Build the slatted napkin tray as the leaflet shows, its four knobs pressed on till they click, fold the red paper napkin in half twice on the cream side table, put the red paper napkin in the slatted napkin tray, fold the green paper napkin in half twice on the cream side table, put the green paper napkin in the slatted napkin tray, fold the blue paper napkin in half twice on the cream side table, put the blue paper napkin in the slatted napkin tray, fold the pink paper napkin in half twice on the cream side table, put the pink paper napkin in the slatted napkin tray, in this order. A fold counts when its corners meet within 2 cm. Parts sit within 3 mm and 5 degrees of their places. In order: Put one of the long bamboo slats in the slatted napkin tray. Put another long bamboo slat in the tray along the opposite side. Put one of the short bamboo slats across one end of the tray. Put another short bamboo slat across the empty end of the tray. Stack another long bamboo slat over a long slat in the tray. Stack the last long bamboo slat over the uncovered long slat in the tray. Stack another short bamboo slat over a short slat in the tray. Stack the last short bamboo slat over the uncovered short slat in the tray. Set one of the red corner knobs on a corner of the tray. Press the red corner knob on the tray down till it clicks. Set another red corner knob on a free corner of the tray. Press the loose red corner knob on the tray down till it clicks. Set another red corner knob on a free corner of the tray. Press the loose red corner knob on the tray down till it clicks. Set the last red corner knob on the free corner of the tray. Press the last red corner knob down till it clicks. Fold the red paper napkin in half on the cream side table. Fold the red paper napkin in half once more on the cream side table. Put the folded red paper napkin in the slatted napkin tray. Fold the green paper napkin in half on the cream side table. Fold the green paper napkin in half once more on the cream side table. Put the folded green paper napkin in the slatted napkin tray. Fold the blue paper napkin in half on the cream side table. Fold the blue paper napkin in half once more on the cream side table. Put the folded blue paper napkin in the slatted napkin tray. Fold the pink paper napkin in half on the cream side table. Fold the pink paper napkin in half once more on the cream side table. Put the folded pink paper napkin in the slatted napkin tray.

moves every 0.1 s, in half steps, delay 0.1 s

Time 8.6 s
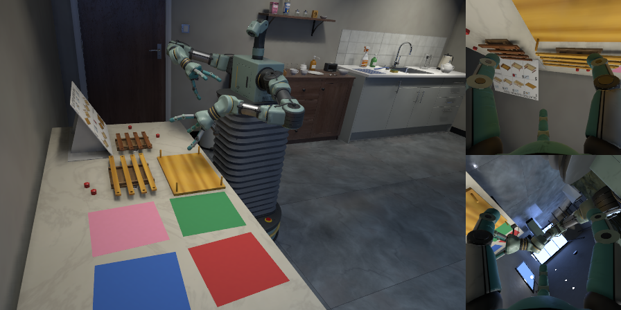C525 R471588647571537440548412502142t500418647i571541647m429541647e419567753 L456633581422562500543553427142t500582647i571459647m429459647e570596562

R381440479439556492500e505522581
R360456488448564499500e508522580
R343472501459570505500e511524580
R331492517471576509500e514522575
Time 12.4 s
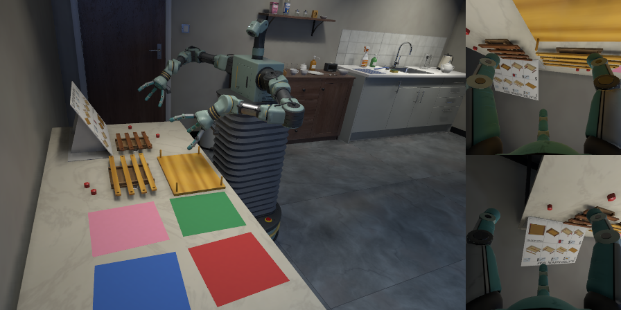C525 R385634710451571449539466414142t500420647i569540647m431540647e438579805 L456633581422563500543553427142t500580647i570460647m430460647e570595562

R503512537536474499500t500511500i490494500m510494500 L570514527500500453500t500489500i490506500m510506500
R502518548547462497500t500509499i491495499m509495499 L593520536500500436500t500491500i491506500m509506500
R503522557554452495500t500506500i491495500m509495500 L611526542500500423500t500494500i490506500m509506500
R502526561558446493500t500505500i490494500m510494500 L618528545501500418500t500495500i490505500m510506500
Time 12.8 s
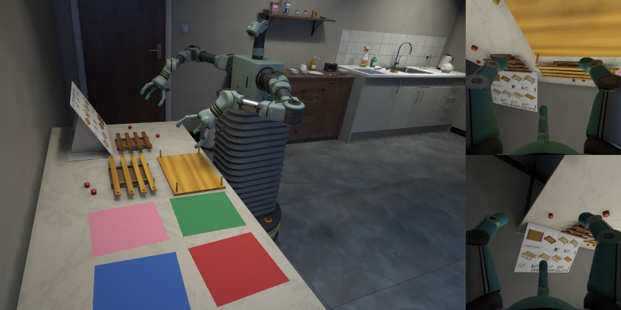C525 R386638717461582459554485417115t500434647i556533647m444533647e437576804 L470637586445584500558538427115t500567647i556468647m444468647e568591561

R504528562557440490500t500505500i490494500m510494500 L618528545502502417500t500495500i490505500m510505500
R504528562554438488500t500507500i490494500m510494500 L613526542499502420500t500493500i490505500m510505500
R504526562550436482500t500508500i490494500m510494500 L594522535500502433500t500492500i490506500m510505500
R504526562547436480500t500508500i490494500m510494500 L571516525498500449500t500492500i490506500m510506500
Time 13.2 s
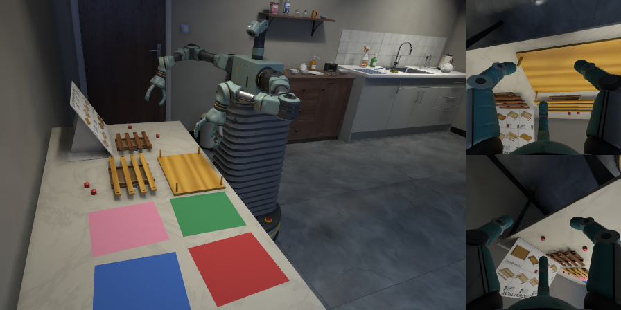C525 R386643728478595476579503438091t500441647i544526647m456526647e435574801 L489643593486599500568510427092t500559647i544474647m456474647e560586561

R502526561544436478500t500508500i490494500m510494500 L544508515501500468500t500492500i490506500m510506500
R503526557539440477500t500509500i490494500m510494500 Lt500492500i490506500m510506500
R503520547531450481500t500509500i489494500m511494500 Lt500491500i490506500m511506500
R504514535522462484500t500511500i490494500m510494500 Lt500489500i489506500m511506500
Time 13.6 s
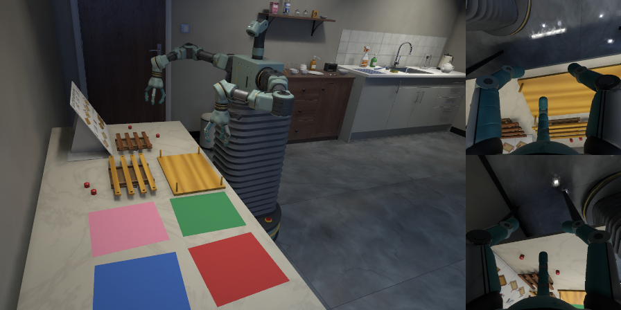C525 R387647737494600493594503466069t500451647i534519647m466519647e432574796 L495644595500600500568501427070t500550647i534480647m466480647e557585561

R503506522512478491500t500512500i495497500m505497500 Lt500488500i495503500m505503500
R503502510506490495500t500512500i496498500m504498500 L502498501t500488500i496503500m504503500
Rt500509500i499499500m501499500 Lt500491500m501501500
Rt500503499i493496498m507496498 Lt500497499i493504498m507504498
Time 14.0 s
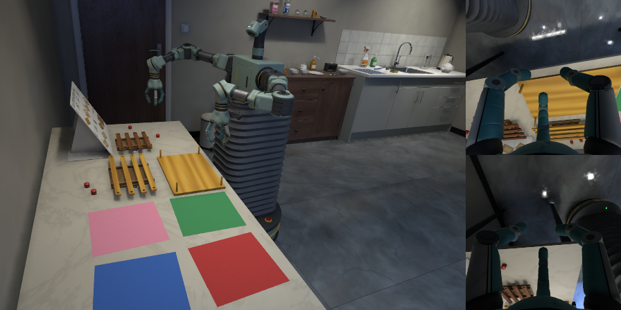C525 R387649741500600500598500479048t500465647i527515647m474515647e431574794 L495644595500600501568501427049t500536647i527485647m474485647e557585561

R502498501t500503500i499500500m501499500 Lt500496500i499501500m501500500
Rt500503499i497499499m503499499 Lt500497499i497501499m503502499
Rt500506499i495497498m505497498 Lt500493498i495503498m505503498
Rt500501500i501500500m500501500 Lt500499500i500499500m499500500
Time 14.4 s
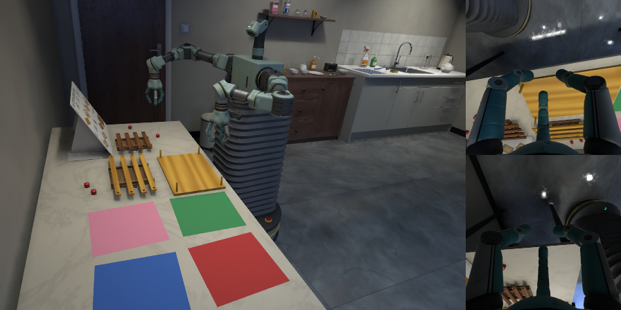C525 R387649741500600500598500479038t500470646i522513646m478513646e431574794 L495644594500600501568501427038t500530646i522487646m478487646e557585561

Rt500501501i503501501m497502501 L504500501t500499501i503498501m497498501
Lt500501501
hold
Ri501501500
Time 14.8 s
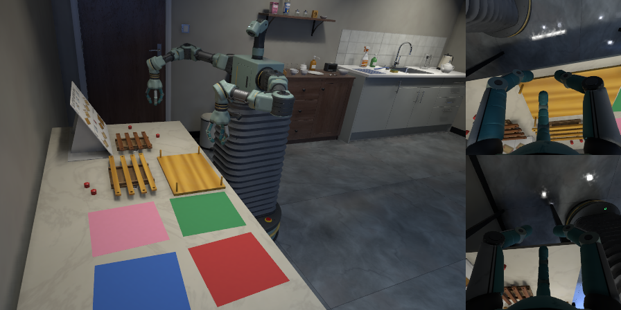C525 R387649741500600500598500479041t500471647i525514646m475514646e431574794 L495644595500600501568501427041t500529647i525486647m475486647e557585561

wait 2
B501502502
B505508509
B511517520
L502502494500500500500 B517527532
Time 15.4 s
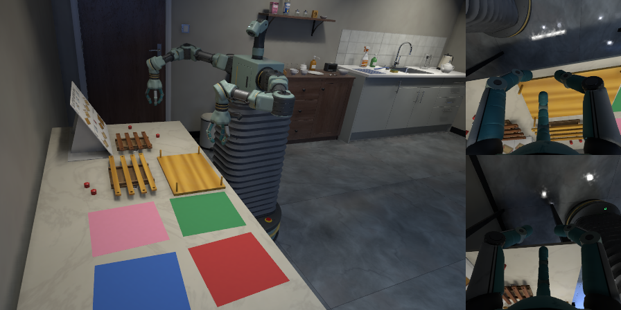C525 R386649737500600499598500480042t500471647i525514646m475515646e428574788 L497644593500600500569500428042t500529647i525485647m475486647e560585558

B522537542
B527545551
B531552558
B533557564
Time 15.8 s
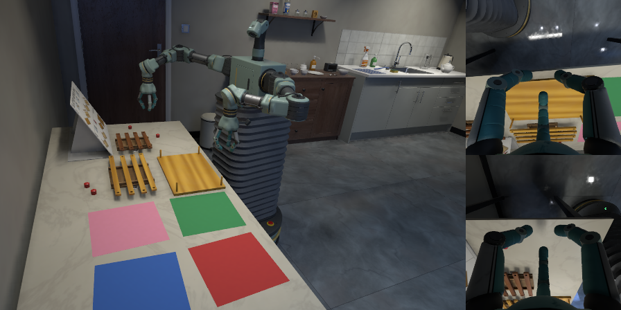C525 R383649699500600500600500492042t500471647i525514646m475515646e418574752 L510644569500600500578500437042t500529647i525485647m475486647e579585542

B535561569
B536564572
B536565573
B536564572
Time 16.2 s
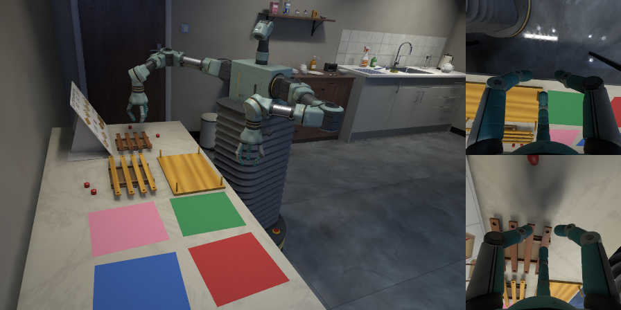C525 R387649641500600500599500511042t500471647i525514646m475515646e411574699 L536644537500600500588500453042t500529647i525485647m475486647e611585523

B535561570
B533558565
B530552559
B526545551
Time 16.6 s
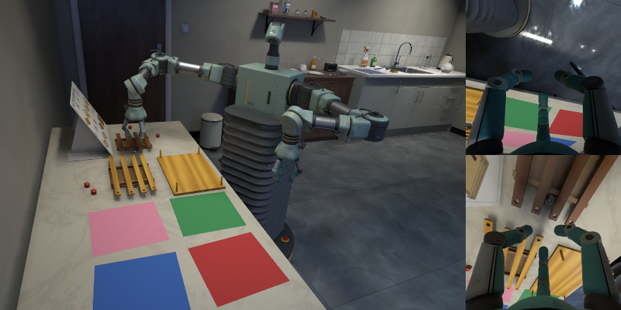C525 R405649579500600501595500532042t500471647i525514646m475515646e415574648 L572645509500600500596500472042t500529647i525485647m475486647e643585512

B522536542
B517528532
B511518521
hold
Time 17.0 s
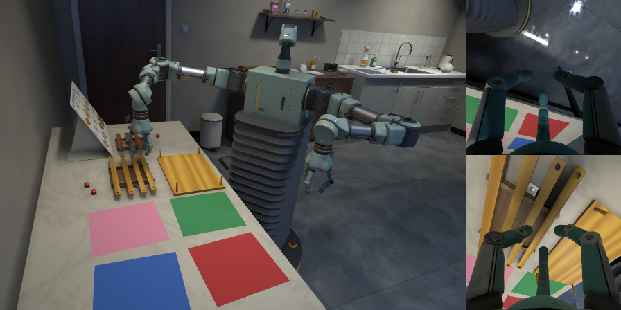C525 R416649554500600501592500540042t500471647i525514646m475515646e420574622 L590645499499600500598501481042t500529647i525485647m475486647e660585508

hold
hold
hold
hold
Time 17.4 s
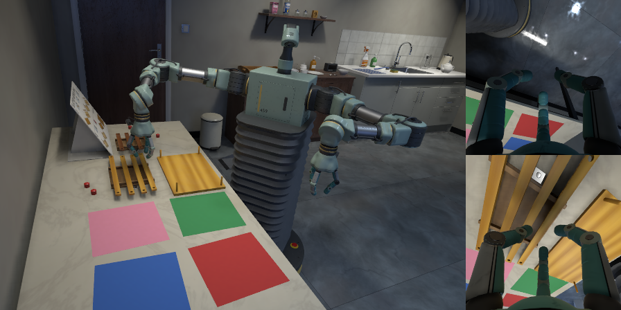C525 R417649553500600500591500541042t500471647i525514646m475515646e420574622 L590644499500600500598500482042t500529647i525485647m475486647e660585508

hold
hold
hold
hold
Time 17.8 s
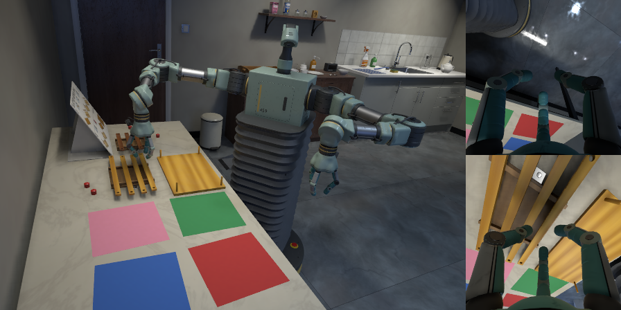C525 R417649552500600500591500541042t500471647i525514646m475515646e420574621 L591645498500600500598500482042t500529647i525485647m475486647e660585508

hold
hold
hold
hold
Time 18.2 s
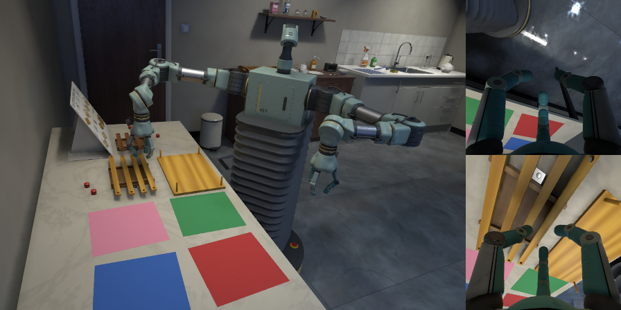C525 R417649552500600500591500541042t500471647i525514646m475515646e420574621 L590644499500600500598500482042t500529647i525485647m475486647e660585508

R483500490
R459502477
R426506455
R401512439
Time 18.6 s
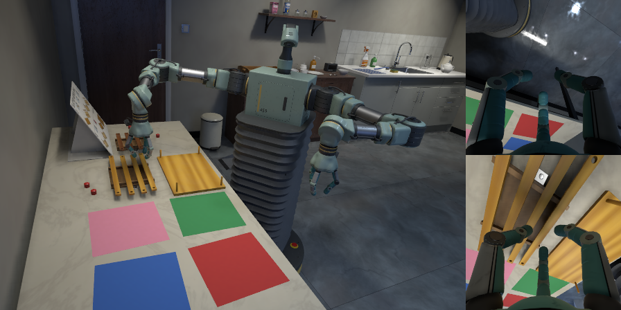C525 R411650549500600500591500541042t500471647i525514646m475515646e421575617 L591644499500600500598500482042t500529647i525485647m475486647e660585508

R393520433
R398526437499502502500
R426534455
R456540475
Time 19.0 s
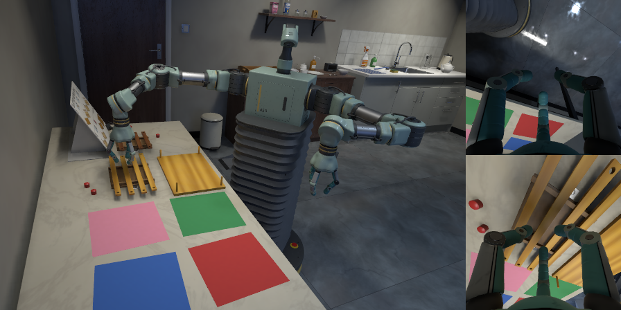C525 R396653539501600501591499541042t500471647i525514646m475515646e424580601 L590644498500600500598500482042t500529647i525485647m475486647e660585508

R483534493
R496520499
hold
hold
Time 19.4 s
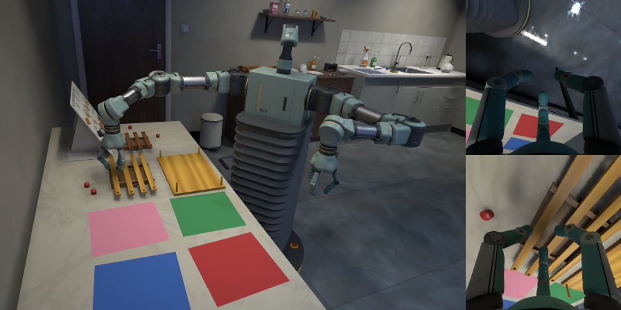C525 R392659537500600500592500540042t500471647i525514646m475515646e426584598 L591644499500600500598500482042t500529647i525485647m475486647e661585508

hold
R502512501
R502526501
R502538501
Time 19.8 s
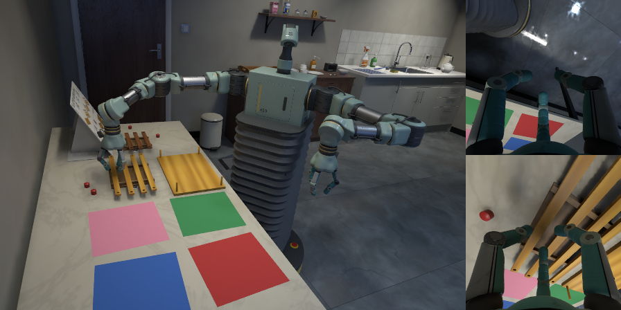C525 R392660537500600500592500540042t500471647i525514646m475515646e426585598 L591644498500600500598500482042t500529647i525485647m475486647e661585508

R502538504t500505500i497498500m503498500
R500528503t500506500i496498500m504497500e507514480
R502516504t500506500i496498500e505508486
Rt500504500i496498500m504497500
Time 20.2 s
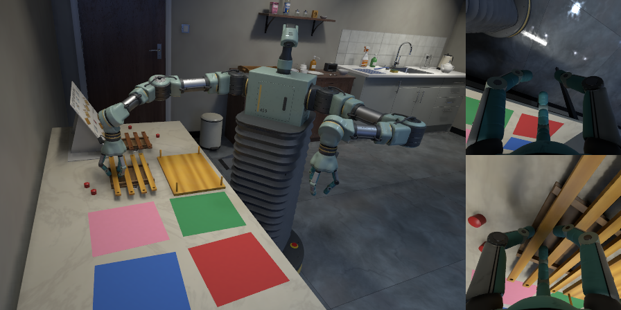C525 R392666537500600500592500540033t500477647i522513646m478512647e426587596 L590644498500600500598500482042t500529647i525485647m475486647e661585508

Rt500501500i498499500m501499500
Rt500504498i496498498m504498498
Rt500507497i493496497m508496497
Rt500509496i491494495m510494495
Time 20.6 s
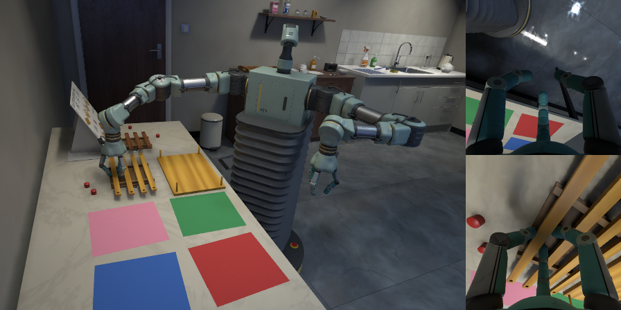C525 R392667537500600500592500540026t500479646i517512645m483511645e426587596 L591644499500600500598500482042t500529647i525485647m475486647e661585508

Ri493494497
Rt500509497m505494498
Ri495495498m505495498
hold
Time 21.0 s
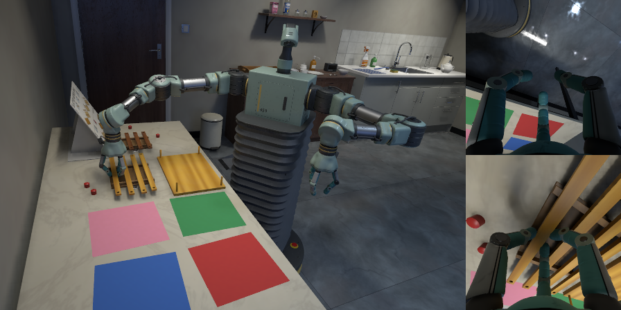C525 R392667537500600500592500540022t500479646i515511644m486511645e426587596 L591644499500600500598500482042t500529647i525485647m475486647e661585508

R502494501
R502476501t500508497i497496498m503495498
R503454502t500506497i499496499m502496498
R515428506t500506498i500497500m500496499
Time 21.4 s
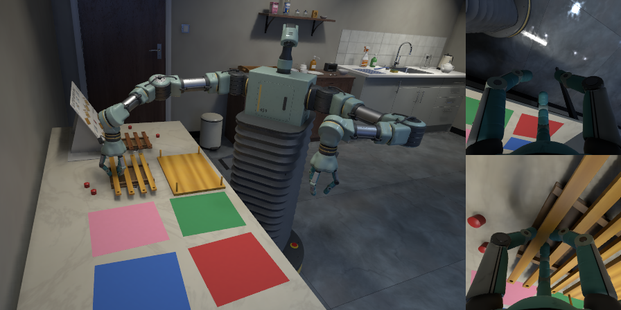C525 R392663537500600500592500540022t500479646i514511644m486511644e426586597 L590644498500600500598500482042t500529647i525485647m475486647e661585508

R533416512t500505498m500497500
R568428523i499497499m500497499
R602454533i500497499e482454561
R631480542m500497499
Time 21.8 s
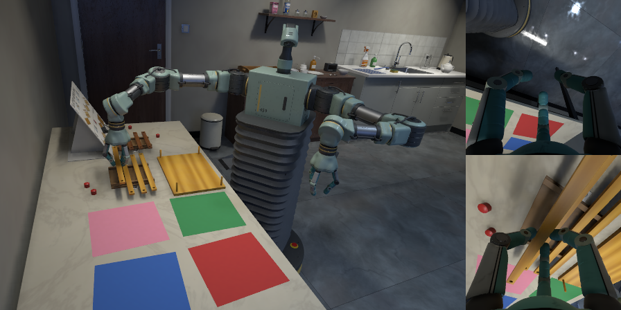C525 R401653540499600500592501540022t500479647i515511645m486511644e423578606 L591644499500600500598500482042t500529647i525485647m475486647e661585508

R646492548
R653496549t500506497i498496499m502496499
R655498550t500507497
R650500546i497496498m503495498
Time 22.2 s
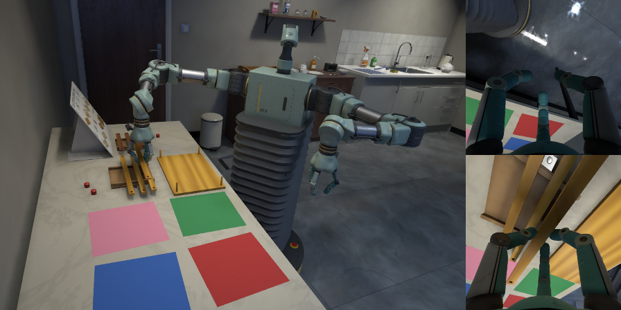C525 R425652547499600500592501540022t500479646i514511645m486511644e421574615 L591644499500600500598500482042t500529647i525485647m475486647e660585508

R639502543t500508497
R605510533t500507497
R566522522
R529524511
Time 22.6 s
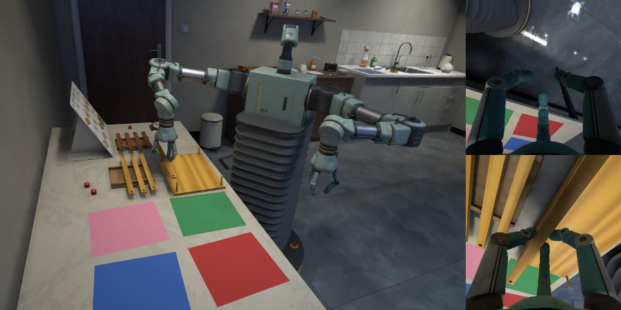C525 R444654553499600500592501540022t500479646i514511644m486511644e421574616 L591644498500600500598500482042t500529647i525485647m475486647e660585508

Rt500508497i497495498m503495498
hold
hold
hold
R502504501
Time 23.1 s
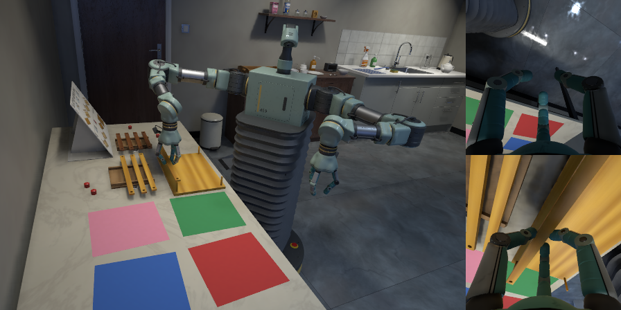C525 R445656553500600500592500540021t500479646i514511644m486511644e421575616 L591644499500600500598500482042t500529647i525485647m475486647e660585508

R499510502
R499518502e502504487
R499520502
R499528502
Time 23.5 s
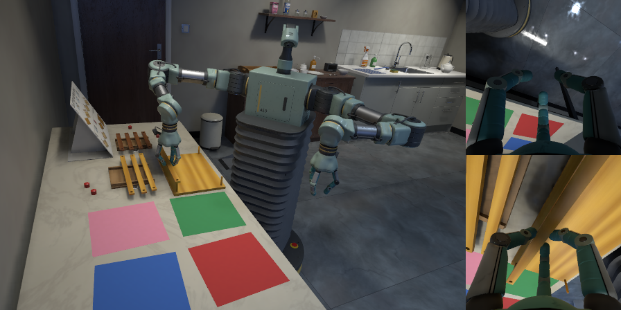C525 R444659553500600500592500540021t500479646i514511644m486511644e421575615 L591644498500600500598500482042t500529647i525485647m475486647e660585508

R502534501i498496499
R500540503
R502538501
R500528503
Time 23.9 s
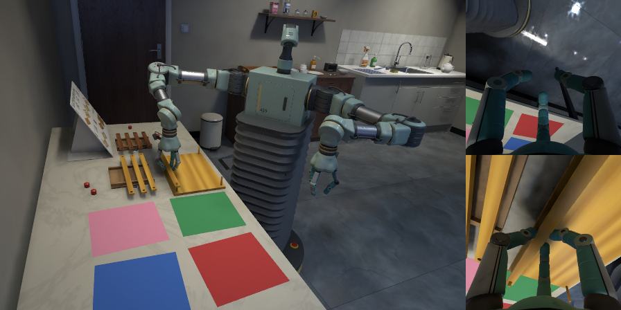C525 R444665553500600500592500540022t500479646i514511644m486511644e421578614 L591644498500600500598500482042t500529647i525485647m475486647e660585508

Rt500507497
Rm502496499
Ri499496499
hold
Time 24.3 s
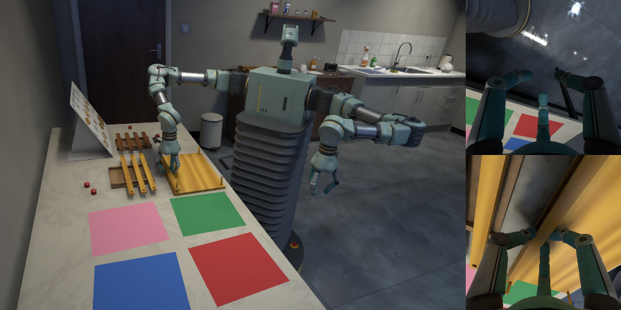C525 R444667553500600500592500540022t500479646i514511644m486511645e421580614 L591644499500600500598500482042t500529647i525485647m475486647e660585508

hold
R502498501t500503499i499498499m501498499
R502496501t500499500i499500500m500500499
R502478501t500499500i501501500m499501500
R499454502t500498500i503501500m497501500
